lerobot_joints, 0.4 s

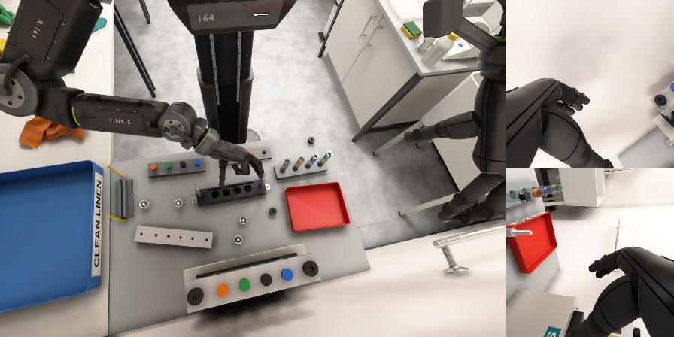R joints 36 50 -75 129 14 -35 -14, 412 -38 284, 69 12 -71, -5 99 11, 81, tips 13 -11 103, 20 89 104, 5 90 105, -8 34 55, -18 33 50. L joints 133 41 -115 104 89 -68 62, 547 156 595, 0 0 -100, -100 0 0, 81, tips 13 10 103, 18 -89 104, 3 -90 105, -11 -90 102, -24 -88 86. Torso joints 927. Base. Camera 591 -86 829, -34 14 -93, 20 98 8
{"right_j1.pos": 35.8, "right_j2.pos": 50.5, "right_j3.pos": -74.5, "right_j4.pos": 129.1, "right_j5.pos": 14.1, "right_j6.pos": -35.4, "right_j7.pos": -14.4, "right_grip.pos": 100, "right_thumb_x.pos": 12.7, "right_thumb_y.pos": -10.6, "right_thumb_z.pos": 103.2, "right_index_x.pos": 19.7, "right_index_y.pos": 89.0, "right_index_z.pos": 104.3, "right_middle_x.pos": 5.5, "right_middle_y.pos": 89.6, "right_middle_z.pos": 105.3, "right_ring_x.pos": -8.2, "right_ring_y.pos": 33.9, "right_ring_z.pos": 55.3, "right_little_x.pos": -18.0, "right_little_y.pos": 33.1, "right_little_z.pos": 49.9, "left_j1.pos": 133.0, "left_j2.pos": 41.5, "left_j3.pos": -115.2, "left_j4.pos": 104.2, "left_j5.pos": 89.3, "left_j6.pos": -68.3, "left_j7.pos": 61.8, "left_grip.pos": 100, "left_thumb_x.pos": 12.6, "left_thumb_y.pos": 10.3, "left_thumb_z.pos": 103.3, "left_index_x.pos": 17.7, "left_index_y.pos": -89.0, "left_index_z.pos": 104.3, "left_middle_x.pos": 3.3, "left_middle_y.pos": -89.5, "left_middle_z.pos": 105.2, "left_ring_x.pos": -10.5, "left_ring_y.pos": -90.1, "left_ring_z.pos": 102.1, "left_little_x.pos": -23.7, "left_little_y.pos": -87.9, "left_little_z.pos": 85.7, "t1.pos": 927.3, "forward.pos": 0.0, "left.pos": 0.0, "turn_left.pos": 0.0}

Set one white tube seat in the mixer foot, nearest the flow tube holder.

{"right_j1.pos": 21.9, "right_j2.pos": 49.9, "right_j3.pos": -68.9, "right_j4.pos": 131.6, "right_j5.pos": 33.4, "right_j6.pos": -52.2, "right_j7.pos": 2.4, "right_grip.pos": 100, "right_thumb_x.pos": 12.5, "right_thumb_y.pos": -10.3, "right_thumb_z.pos": 103.3, "right_index_x.pos": 19.8, "right_index_y.pos": 89.0, "right_index_z.pos": 104.3, "right_middle_x.pos": 5.5, "right_middle_y.pos": 89.6, "right_middle_z.pos": 105.3, "right_ring_x.pos": -8.3, "right_ring_y.pos": 34.0, "right_ring_z.pos": 55.8, "right_little_x.pos": -17.8, "right_little_y.pos": 33.2, "right_little_z.pos": 49.9, "left_j1.pos": 133.0, "left_j2.pos": 41.4, "left_j3.pos": -115.2, "left_j4.pos": 104.0, "left_j5.pos": 89.3, "left_j6.pos": -68.3, "left_j7.pos": 61.8, "left_grip.pos": 100, "left_thumb_x.pos": 12.6, "left_thumb_y.pos": 10.3, "left_thumb_z.pos": 103.3, "left_index_x.pos": 17.7, "left_index_y.pos": -89.0, "left_index_z.pos": 104.3, "left_middle_x.pos": 3.3, "left_middle_y.pos": -89.5, "left_middle_z.pos": 105.2, "left_ring_x.pos": -10.5, "left_ring_y.pos": -90.1, "left_ring_z.pos": 102.1, "left_little_x.pos": -23.7, "left_little_y.pos": -87.9, "left_little_z.pos": 85.7, "t1.pos": 927.0, "forward.pos": 0.1, "left.pos": 0.0, "turn_left.pos": 0.0}
